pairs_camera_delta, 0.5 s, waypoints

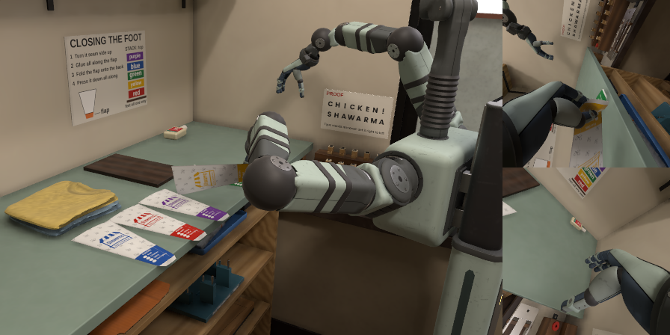R 128 -247 1542, -4 94 35, -77 -26 59, 79, tips 13 -6 104, 18 86 105, 3 86 105, -10 86 102. L 1 11 1227, -38 70 61, -31 52 -79, 0, tips 13 -34 103, 18 -45 105, 3 -46 104, -11 -42 102. Base. Camera 1331, 4 -94 -35

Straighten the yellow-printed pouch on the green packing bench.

R: position x=+0 y=+0 z=+0 grip=+1 thumb thumb_x=+0 thumb_y=+0 thumb_z=+0 index index_x=+0 index_y=+0 index_z=+0 middle middle_x=+0 middle_y=+0 middle_z=+0 ring ring_x=+0 ring_y=+0 ring_z=+0 | L: position x=+2 y=-2 z=+2 rotation rx=-18.6 ry=-5.6 rz=+7.7 thumb thumb_x=+0 thumb_y=-2 thumb_z=+0 index index_x=+0 index_y=+2 index_z=-1 middle middle_x=+0 middle_y=+0 middle_z=+0 ring ring_x=+0 ring_y=+0 ring_z=+0 | base forward=+0 left=+0 turn_left=+0.0
